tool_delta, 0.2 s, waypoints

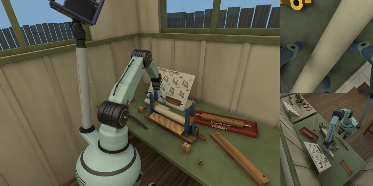R 91 715 1166, 0 100 -1, 74 1 67, 95, tips 0 -56 147, 48 28 147, -48 28 147. Base. Camera 740, -4 45 89, 100 8 0

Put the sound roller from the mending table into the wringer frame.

R500497504500500500500t500500500i500500500m500500500 B500500500
